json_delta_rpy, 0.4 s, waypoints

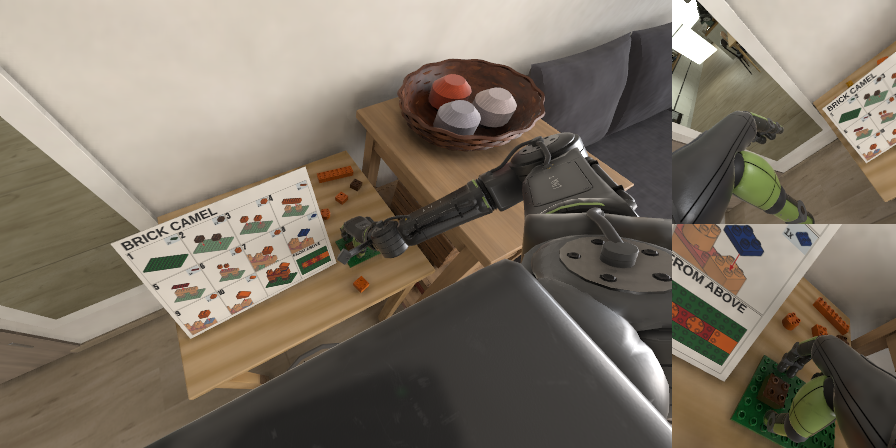R 387 -234 732, 2 1 -100, 100 3 2, 50, tips 15 14 124, 23 78 125, 6 79 125, -10 42 59, -22 40 54. L 266 333 1215, 0 0 -100, -100 0 0, 96, tips 15 12 123, 21 -106 124, 4 -106 125, -13 -107 122, -28 -104 102. Base. Head -26 58. Camera 83 -30 1424, 48 -23 -85, -44 -90 0

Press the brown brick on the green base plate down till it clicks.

{"right": {"position": {"x": -0.6, "y": -0.3, "z": 20.0}, "rotation": {"roll": 1.2, "pitch": -7.4, "yaw": -0.6}, "grip": 0.54, "thumb": {"thumb_x": 0.0, "thumb_y": -0.3, "thumb_z": 0.1}, "index": {"index_x": 0.0, "index_y": 1.0, "index_z": -0.1}, "middle": {"middle_x": 0.0, "middle_y": 1.0, "middle_z": -0.2}, "ring": {"ring_x": 0.0, "ring_y": -2.2, "ring_z": 5.7}, "little": {"little_x": 0.2, "little_y": -1.0, "little_z": 5.0}}, "left": {"position": {"x": 0.3, "y": -0.1, "z": -0.2}}}
